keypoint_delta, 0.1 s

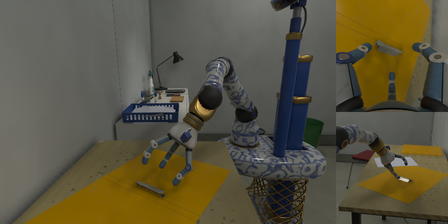R -26 309 521, -59 77 -26, -69 -31 65, 100, tips 0 -58 146, 50 29 147, -50 29 147. Camera 376, -1 26 97, 100 3 0

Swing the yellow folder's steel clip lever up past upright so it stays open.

R494513499503502497498499504t500500500i500500500m500500500
